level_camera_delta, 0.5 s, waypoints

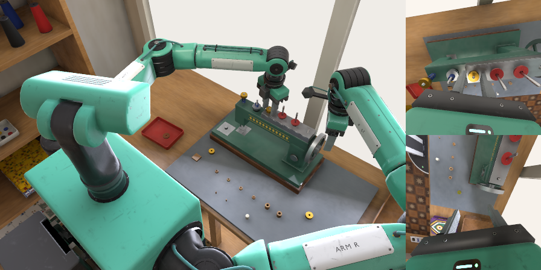R 326 735 594, 0 100 0, 32 0 95, 68. L 187 813 800, -1 100 0, 51 1 -86, 34. Base. Camera 1068, -5 76 65, 100 6 0

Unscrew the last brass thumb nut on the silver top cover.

R499500500 L500498500499528500500 B500500500
